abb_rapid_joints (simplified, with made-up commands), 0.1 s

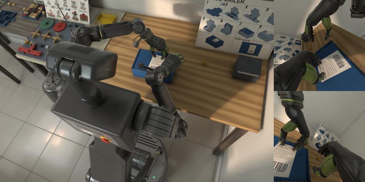R joints 14 12 -32 139 149 97 -144, 442 -161 1019, 46 -14 -88, 84 -25 48, 50, tips 15 15 124, 21 79 125, 4 80 125, -12 80 122, -28 82 110. L joints 84 18 -89 78 104 -56 -34, 500 -53 983, 0 0 -100, -4 100 0, 30, tips 15 -25 124, 21 -70 126, 4 -70 125, -13 -70 122, -27 -72 109. Torso joints 467. Base. Camera -160 -318 1866, 40 29 -87, 37 -92 -14
T_ROB_R: MoveAbsJ [13.7,11.5,-32.5,138.7,148.6,96.6,-143.9], v10, fine, tool0;
T_ROB_R: g_MoveTo 50.0;
T_ROB_R: Set_thumb [15.1,14.6,124.0];
T_ROB_R: Set_index [20.7,79.2,125.0];
T_ROB_R: Set_middle [4.3,79.8,125.2];
T_ROB_R: Set_ring [-12.4,79.6,121.7];
T_ROB_R: Set_little [-27.5,81.9,109.6];
T_ROB_L: MoveAbsJ [83.8,17.6,-89.0,77.8,103.9,-56.0,-33.7], v10, fine, tool0;
T_ROB_L: g_MoveTo 30.2;
T_ROB_L: Set_thumb [14.8,-24.5,124.1];
T_ROB_L: Set_index [21.2,-69.8,125.6];
T_ROB_L: Set_middle [4.1,-69.6,125.1];
T_ROB_L: Set_ring [-12.5,-69.9,121.8];
T_ROB_L: Set_little [-27.1,-71.9,109.1];
Set_torso [466.9];
Set_base [0.0,0.0,0.0];

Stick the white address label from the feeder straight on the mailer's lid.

T_ROB_R: MoveAbsJ [14.0,12.1,-32.8,138.5,147.9,96.5,-143.0], v50, fine, tool0;
T_ROB_R: Set_thumb [15.2,14.5,124.0];
T_ROB_R: Set_index [20.7,79.3,125.0];
T_ROB_R: Set_middle [4.4,79.8,125.2];
T_ROB_R: Set_little [-27.4,81.5,109.5];
T_ROB_L: MoveAbsJ [83.0,17.4,-89.3,77.3,103.6,-55.4,-34.4], v80, fine, tool0;
T_ROB_L: g_MoveTo 29.8;
T_ROB_L: Set_thumb [14.9,-24.5,124.1];
T_ROB_L: Set_index [21.1,-69.6,125.6];
T_ROB_L: Set_middle [4.0,-69.8,125.4];
T_ROB_L: Set_ring [-12.6,-69.9,121.8];
T_ROB_L: Set_little [-27.1,-71.8,109.1];
Set_base [-0.1,-0.1,0.0];
